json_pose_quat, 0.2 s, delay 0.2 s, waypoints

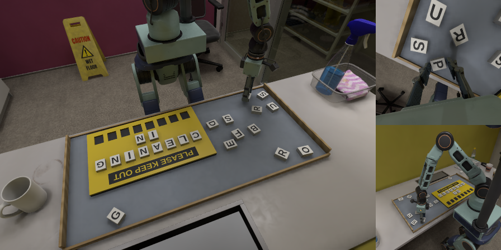R 298 285 791, 0 0 -100, 71 -71 0, 51. Base. Camera 904 -190 1400, -64 20 -74, 33 94 -4
{"arm": {"position": [0.298, 0.285, 0.791], "rotation": [0.000, -0.924, -0.383, 0.001], "gripper": 0.051}, "base": [0.000, 0.000, 0.000]}

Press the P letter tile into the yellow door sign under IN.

{"arm": {"rotation": [0.000, -0.926, -0.376, 0.000], "gripper": 0.031}}
